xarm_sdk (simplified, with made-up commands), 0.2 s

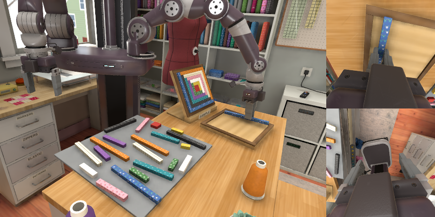R 332 -104 861, 0 0 -100, 0 -100 0, 94. L 103 682 749, 5 7 -100, 83 -56 0, 15. Base. Camera 967 407 1130, -90 -11 -41, -15 99 5
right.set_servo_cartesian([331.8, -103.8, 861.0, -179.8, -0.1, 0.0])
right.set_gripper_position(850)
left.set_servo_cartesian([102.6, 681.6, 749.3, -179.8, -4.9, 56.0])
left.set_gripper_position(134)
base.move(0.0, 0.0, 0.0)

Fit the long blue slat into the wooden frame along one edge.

right.set_servo_cartesian([331.6, -103.8, 861.1, -179.8, -0.2, 0.0])
left.set_servo_cartesian([99.8, 678.0, 746.4, -180.1, -4.7, 56.0])
left.set_gripper_position(0)
base.move(-0.2, 0.1, 0.0)
